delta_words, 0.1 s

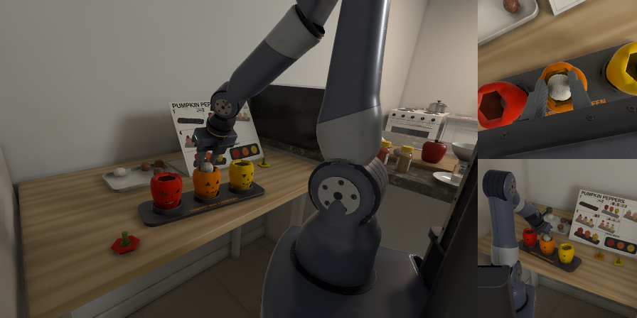R -84 244 659, -29 85 44, 83 -1 55, 31. Base. Camera 1237, 2 33 94, 100 -5 0

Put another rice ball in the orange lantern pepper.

R down 10 tipaway 0 close 3 B500500500
